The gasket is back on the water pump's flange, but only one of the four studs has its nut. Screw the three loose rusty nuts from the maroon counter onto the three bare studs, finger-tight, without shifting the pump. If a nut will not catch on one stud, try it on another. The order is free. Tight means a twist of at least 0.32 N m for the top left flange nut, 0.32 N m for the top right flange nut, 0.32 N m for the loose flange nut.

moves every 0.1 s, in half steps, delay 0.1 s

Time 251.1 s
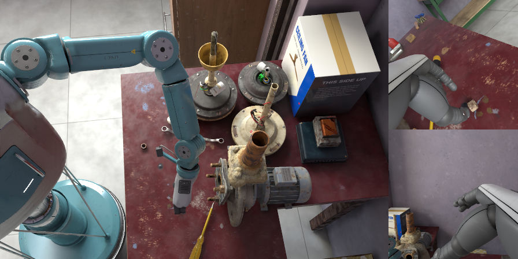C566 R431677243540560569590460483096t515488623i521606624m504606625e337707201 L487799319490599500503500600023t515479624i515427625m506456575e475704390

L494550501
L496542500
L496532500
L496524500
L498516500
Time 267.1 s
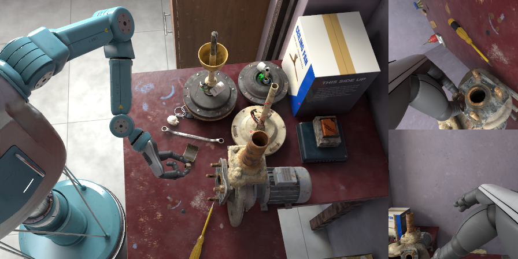C566 R431677243540560569590460483096t515488623i521606624m504606625e337707201 L494778340596528506497490599005t515467624i516438625m506455562e441721421

L516504502501500478500
L508502501
hold
hold
L516502500492500499500
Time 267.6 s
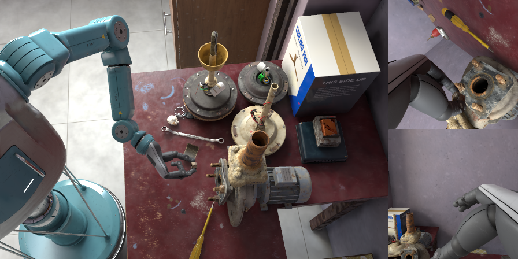C566 R431677243540560569590460483096t515488623i521606624m504606625e337707201 L497778341599515506495490599005t515467624i516438625m506455562e439724420

L532506500482498498500e505510489
L536508502478496499500e505514487
L534506502478496499500
L529504503486498500500
L524504501
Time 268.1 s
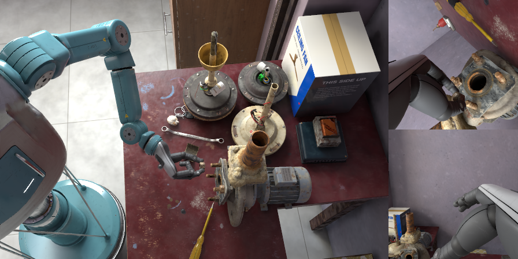C566 R431677243540560569590460483096t515488623i521606624m504606625e338708201 L505779341599515506493506600005t515467624i516438625m506455562e440727417

L518504502
L512502501506500501500
L506500499536506502500t501486496e523474505
L506500499571510504500
L506500499589514505500e554450500
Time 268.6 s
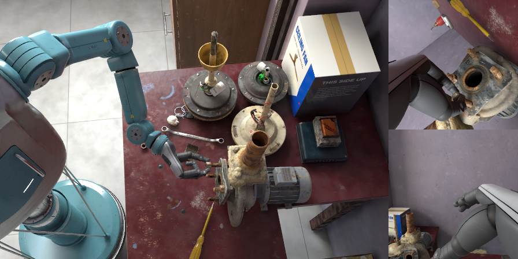C566 R430677243540560569590460483096t515488623i521606624m504606625e337707201 L508780341599515506495489599006t516467624i516439625m506455562e444723417

L504500500593514505500
L504500502595514505500
L504498502601516506500
L504498502606516508500
L504500502608516507500
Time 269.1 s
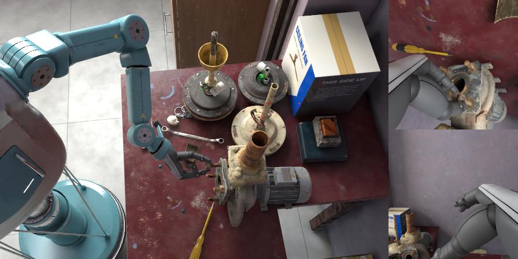C566 R431677243540560569590460483096t515488623i521606624m504606625e338708201 L508779341599514506508417555005t516467624i515438625m506455562e457718410

L504500502608516507500
L504498502608516507500
L504498502608516507500
L506498501607516505500
L502498500589512504500
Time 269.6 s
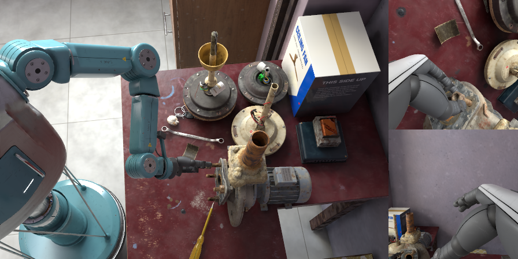C566 R431677243540560569590460483096t515488623i521606624m504606625e338708201 L508780341599515505516409461005t516467624i515438625m506455562e462728389

L496496500549506502500
L494496501
Lt501488496i503515495
L494498501
hold
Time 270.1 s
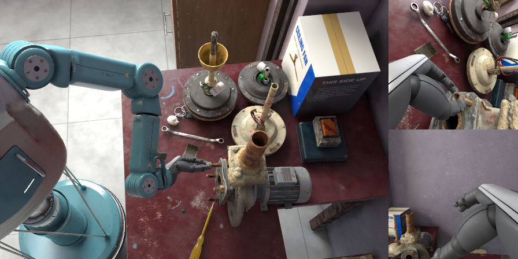C566 R431677243540560569590460483096t515488623i521606624m504606625e338708201 L508779341599515505515425435005t515466624i516438625m506455562e463730384

hold
L498498500t501493498i501508497
L500500500t500499500i500501500
L500500500t500501500i500499500
L502502500t500502500i500499500
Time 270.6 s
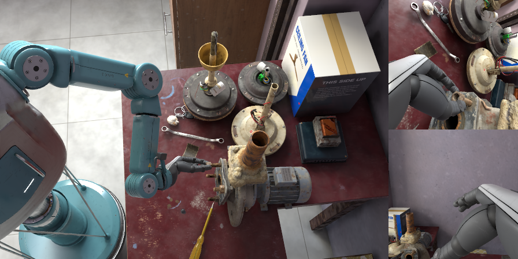C566 R431677243540560569590460483096t515488623i521606624m504606625e338708201 L508779341599515505515425435007t515467624i516436626m506455562e463730384

L502504502496500500500t500502500i500498500
L502506504494498499500t500503500i500498500
L501508506t500510500i500492500m500501504
L499508506498500500500t501517500i500487500m500502507
L499506506t501523499i500483500m500502508
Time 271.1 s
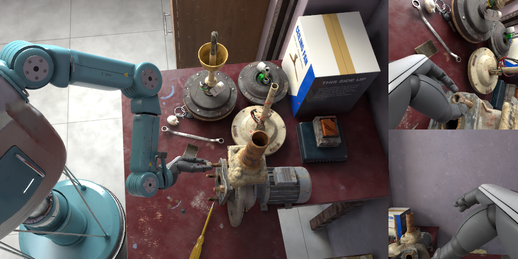C566 R431677243540560569590460483096t515488623i521606624m504606625e338708201 L509781342599514506515423438020t515477624i516429625m506456566e463730385

L498504504t500519500i499482500m500500506
L498506502t500516500i500483500m500499505
L498506504i500489500
L498506504
L500506504m500500501
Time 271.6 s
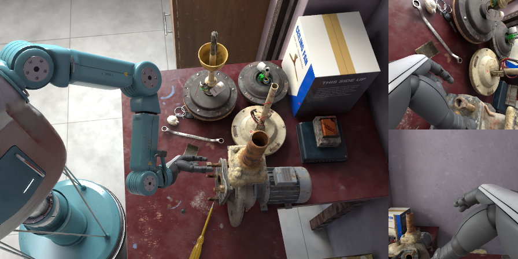C566 R431677243540560569590460483096t515488623i521606624m504606625e338708201 L508782343599515506515423438054t515500624i516407626m506456573e462730386

L498506504m500500501
L498506504
L499506506
L499506506
L498504504
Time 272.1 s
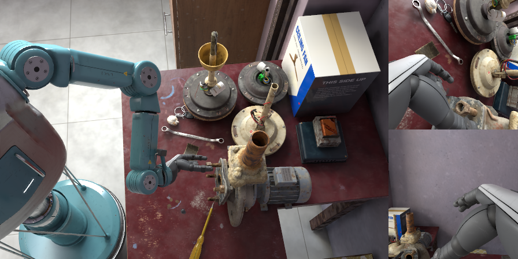C566 R431677243540560569590460483096t515488623i521606624m504606625e338708201 L508784345599515505515423438054t515501624i516407626m506456574e462730387

L498506502
L496518500
L494528499
L495528505
L495524513
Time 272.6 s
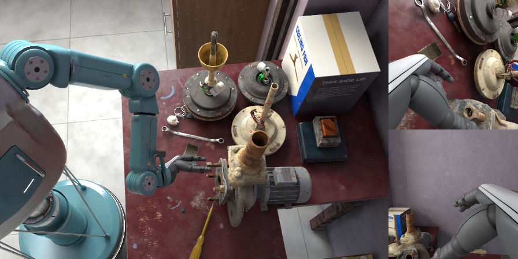C566 R431677243540560569590460483096t515488623i521606624m504606625e338708201 L507789345599514505515423438057t515503624i516407626m506456574e460732386

L496518519t500497501
L497512523t502496501
L499504524t504494501
L501494524t506492502
L503486522t509493502
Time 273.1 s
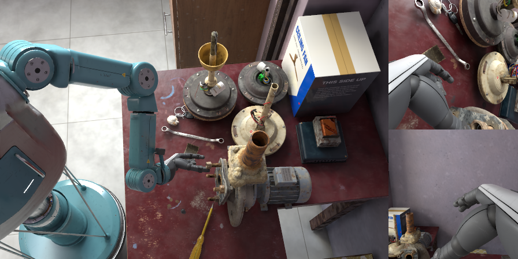C566 R431677243540560569590460483096t515488623i521606624m504606625e338708201 L506791349599515505515424437054t507500624i516407626m506456574e460732388

L506478517t512496502
L507474509t517499501
L510472501t520502501
L511474489t521509500
L509482477t514514499
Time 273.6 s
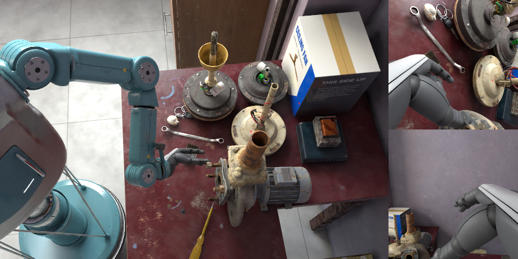C566 R431676243540560569590460483096t515488623i521606624m504606625e338708201 L507787350599515505515424437044t523490625i516406626m506456574e461730390

L505496475t504513499
L502506480t496508499
L499514488t490502500
L497518494t492499500
L496522502t490496501
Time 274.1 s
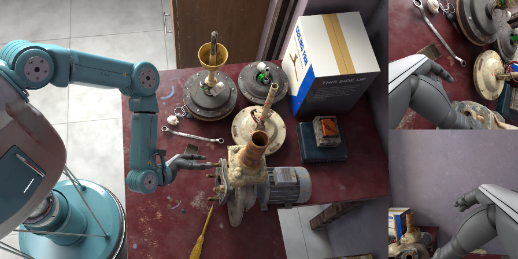C566 R431677243540560569590460483096t515488623i521606624m504606625e338708201 L507788346599514506515423438059t521505624i516406626m506456574e460732386

L497522510t492494501
L496518519t492491501
L497508525t497489501
L499498524t502490501
L501490522t505492501
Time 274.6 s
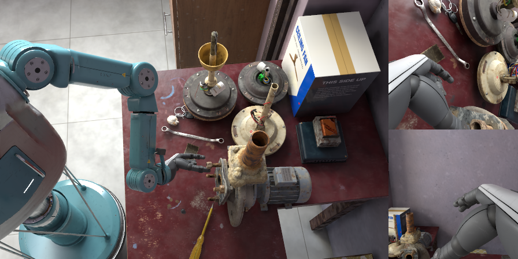C566 R431677243540560569590460483096t515488623i521606624m504606625e338708201 L507791349599515505515423437053t507499624i516406626m506456574e460732388

L504482516t508496501
L507476509t510500501
L508476497t510505501
L509478487t509509500
L508484479t505513500
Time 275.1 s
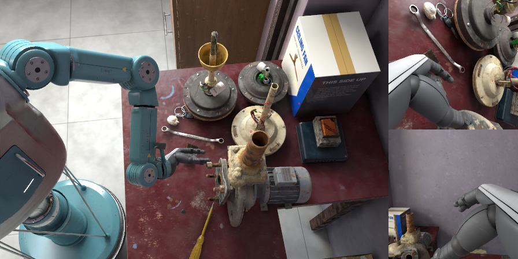C566 R431677243540560569590460483096t515488623i521606624m504606625e338708201 L507787351599515506515424437042t519489625i516406626m506456574e461730390

L505492475t500515499
L503502475t496513499
L500510480t493509498
L499518488t492505499
L498520496t493501499
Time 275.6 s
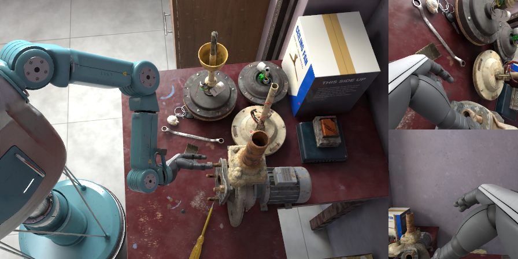C566 R431677243540560569590460483096t515488623i521606624m504606625e338708201 L508788346599515505515423438060t518506624i516406626m506456574e461732386

L497520506t495499500
L495516513t497496500
L497510512t499494501
Lt502493501
Lt504493501
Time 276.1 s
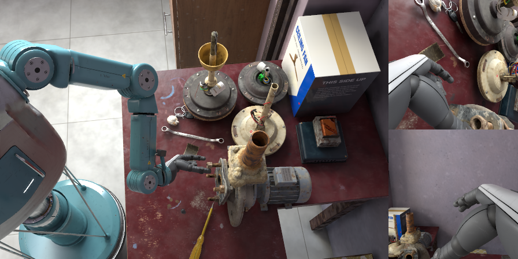C566 R431677243540560569590460483096t515488623i521606624m504606625e338708201 L507791347599515505515423438059t510505623i516406626m506456574e460733386

Lt505493501
Lt506494501
Lt506495501
L500498504t507496501
L499498512t507496501
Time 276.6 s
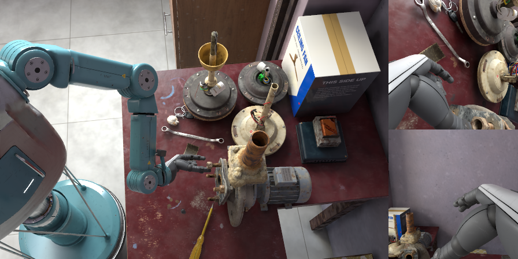C566 R431677243540560569590460483096t515488623i521606624m504606625e338708201 L507792347599515505515423437053t512499624i516406626m506456574e460733386

L498496520t507497501
L499488524t508498501
L502480520t509501501
L507476507t509505500
L505476495t505507500
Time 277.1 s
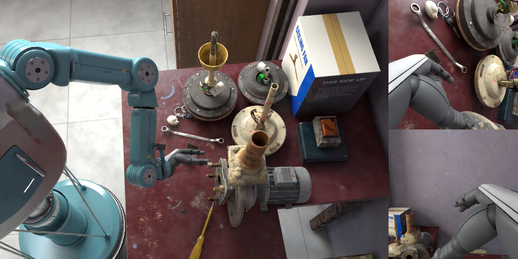C566 R431677243540560569590460483096t515488623i521606624m504606625e338708201 L507789352599515506515424437047t519493625i516406626m506456574e460730391

L506480485t502509499
L506486479t499510499
L501496478t497508499
L500504480t495503499
L498512484t494500500
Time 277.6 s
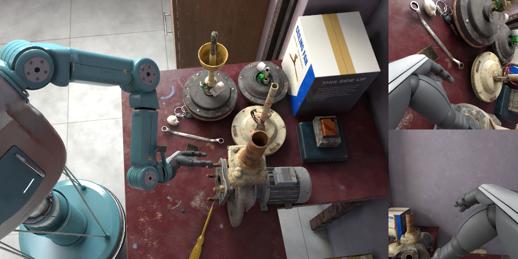C566 R431677243540560569590460483096t515488623i521606624m504606625e338708201 L508786347599515506515423438058t520504624i516406626m506456574e461731388

L499518490t494497500
L498522498
L497522508t496495500
L496518519t499493501
L497508523
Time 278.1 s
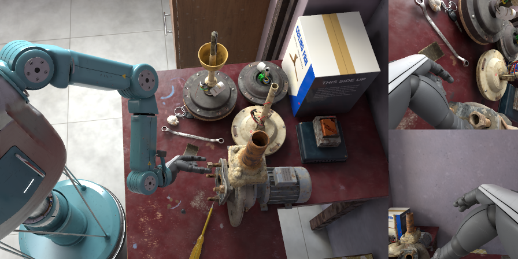C566 R431677243540560569590460483096t515488623i521606624m504606625e338708201 L507791347599515505515423438057t511504623i516406626m506456574e460733386

L499500524t504493501
L501492524t506494501
L504482520t509496501
L507476509t511500501
L508474499t512505501
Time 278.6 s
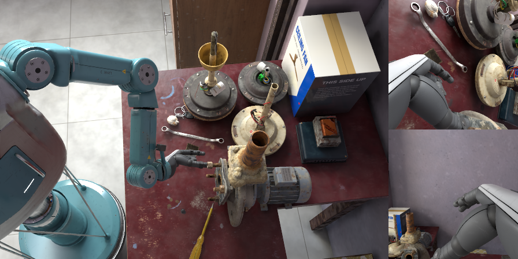C566 R431677243540560569590460483096t515488623i521606624m504606625e338708201 L507789351599515505515424437044t512490625i516406626m506456574e460730390

L509476487t509509500
L508482479t504512499
L503492475t499512499
L501504476t496510499
L500512482t495506499
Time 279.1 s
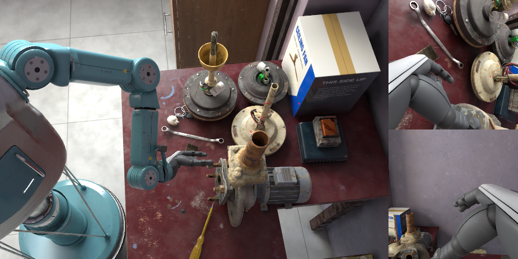C566 R431677243540560569590460483096t515488623i521606624m504606625e338708201 L508786347599515506515423438057t522503624i516406626m506456574e461731388

L499518490t494502499
L496522498t494499500
L497520510t496497500
L496516517t497495501
L499510522t499493501
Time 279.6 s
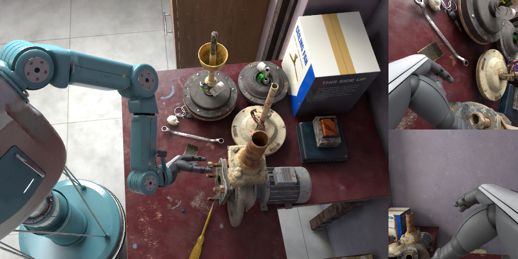C566 R431677243540560569590460483096t515488623i521606624m504606625e338708201 L507791347599515505515423438060t512506623i516406626m506456574e460733386

L499500526t502493501
L501490524t505492501
L504482520t509493502
L505476511t513496502
L509472505t517498502
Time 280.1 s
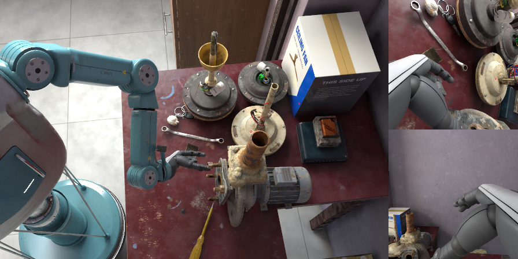C566 R431677243540560569590460483096t515488623i521606624m504606625e338708201 L507790350599516504515424436049t502496623i516406626m506456574e460731390

L510474499t520501502
L511476493t523505502
L510482487t525510501
L510488485t526515500
L510496487t527519499
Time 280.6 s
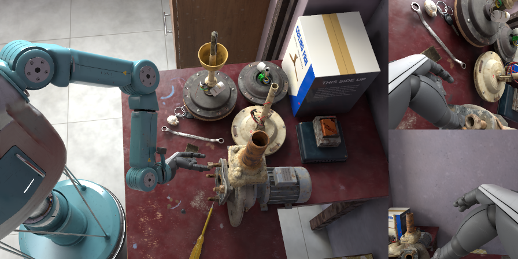C566 R431677243540560569590460483096t515488623i521606624m504606625e338708201 L507788347599516504515425436039t507486625i516406626m506456574e460732387

L511502493t526521498
L509510505t523518497
L500516514
L496516521t509501499
L497510525t504496500
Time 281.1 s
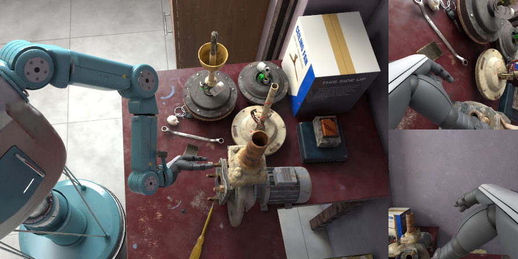C566 R431677243540560569590460483096t515488623i521606624m504606625e338708201 L508791347599514505514423437067t533514621i516406626m506456574e460733386

L497504527t499491502
L501496522t494489502
L504486514t492490502
L505480505t490493502
L504478498t487497502
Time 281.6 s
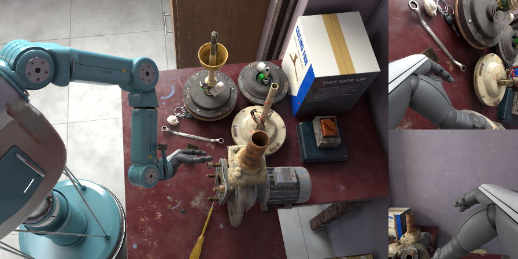C566 R431677243540560569590460483096t515488623i521606624m504606625e338708201 L508789351599515505515423438055t529501623i516406626m506456574e460730390

L503482490t488499501
L504488483t491500500
L503496477t493500500
L501506478t493500500e503504477
L498514482t492499500
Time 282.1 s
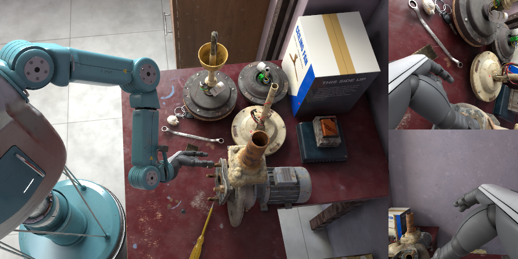C566 R431677243540560569590460483096t515488623i521606624m504606625e337708201 L509786347599514506515423438056t518502624i516406626m506456574e461730388

L497520490t493498500
L496524498t494496500
L495522511
L498516514t499495500
L499508510t502496500
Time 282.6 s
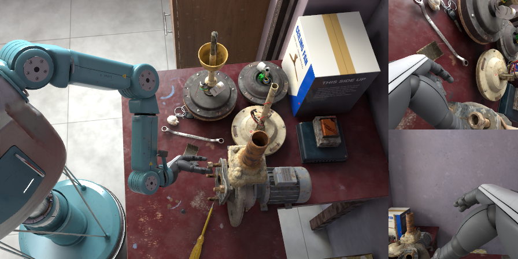C566 R431677243540560569590460483096t515488623i521606624m504606625e337708201 L508791347599515505515423438054t509500624i516406626m506456574e460732386

Lt504497501
Lt505498501
Lt506499501
L498500504
L495498513t507499500
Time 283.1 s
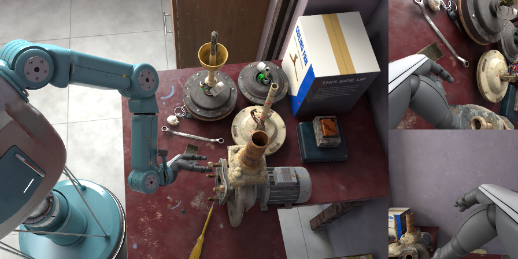C566 R431677243540560569590460483096t515488623i521606624m504606625e337707201 L508792347599515505515423437053t511499624i516406626m506456574e460732386

L494496521t507499500
L497488523t508500500
L502480518t509503501
L505474505t510506500
L505476495t507509500
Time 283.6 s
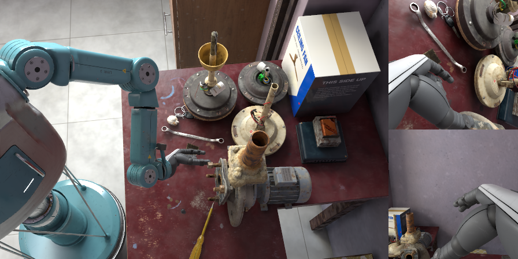C566 R431677243540560569590460483096t515488623i521606624m504606625e337707201 L507789352599515506515424437047t519494625i516406626m506456574e461730390

L506480483t502509499
L504486479t498508499
L501496478t495501500
L499506478t494499500
L500514482
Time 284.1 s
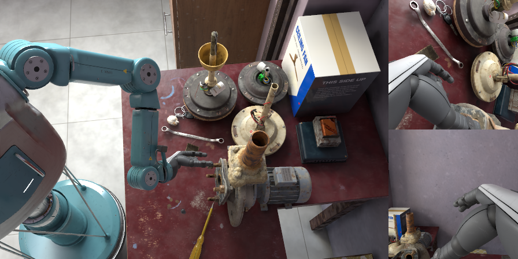C566 R431677243540560569590460483096t515488623i521606624m504606625e337707201 L508786347599515506515423438056t518503624i516406626m506456574e461730387

L499518490t496497500
L496522500t496496500
L495524511t496495500
L496520519t498493501
L497512523t500492501
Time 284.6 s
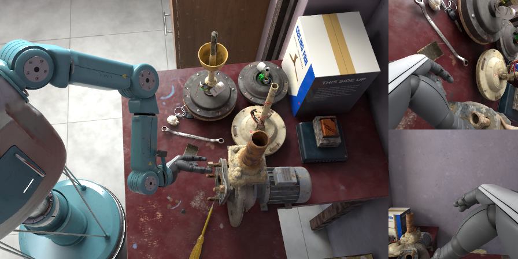C566 R431677243540560569590460483096t515488623i521606624m504606625e337707201 L508791347599515505515423438057t511503623i516406626m506456574e460732386

L499500526t503493501
L501490524t505494501
L504482518t507497501
L505474509t510501501
L506472499t510506501
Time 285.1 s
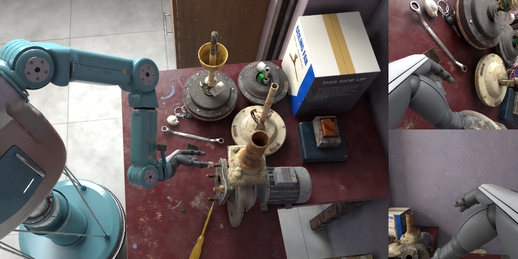C566 R431677243540560569590460483096t515488623i521606624m504606625e337707201 L507789352599515506515424437044t512490625i516406626m506456574e460730390

L507478487t508510500
L505486477t503512499
L503494473t499511499
L501504476t496509499
L500514482t495505499
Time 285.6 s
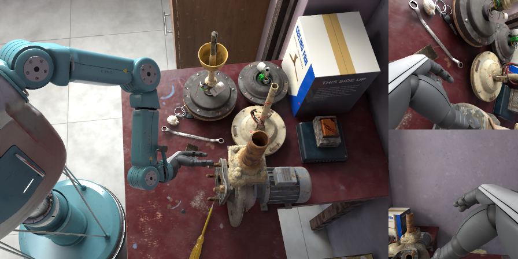C566 R431677243540560569590460483096t515488623i521606624m504606625e337707201 L508786347599515506515423438056t520502625i516406626m506456574e461730387

L499520490t495501499
L496522498t495498500
L495520511t496497500
L496516517t497495501
L497510523t499493501
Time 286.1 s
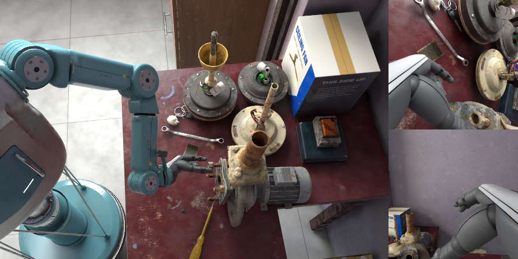C566 R431677243540560569590460483096t515488623i521606624m504606625e337707201 L508791347599515505515423438060t512506623i516406626m506456574e460732386

L499502526t502492501
L501492526t505492501
L502482520t509493501
L505474509t512497501
L508472501t513503501
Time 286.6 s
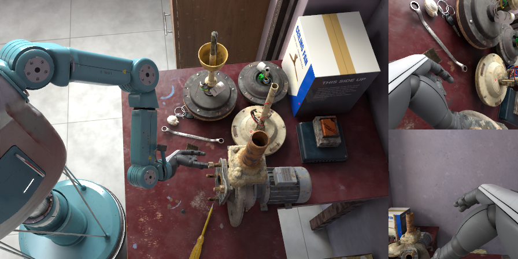C566 R431677243540560569590460483096t515488623i521606624m504606625e337707201 L507789351599515505515424437044t510490624i516406626m506456574e460730390

L509476487t510508501
L508482479t505511500
L505492473t500512499
L501504476t497510499
L498514482t496506499
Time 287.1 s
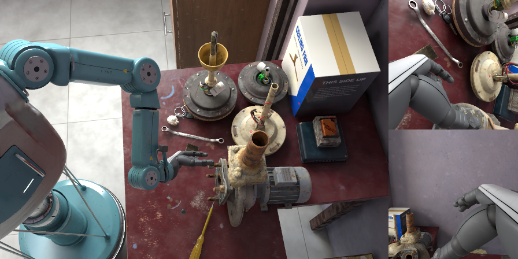C566 R431677243540560569590460483096t515488623i521606624m504606625e337707201 L509786347599515506515423438056t522502624i516406626m506456574e461730387

L497518490t495503500
L496522498t494500500
L497520508t495498500
L498516516t496495501
L497512523t497492501
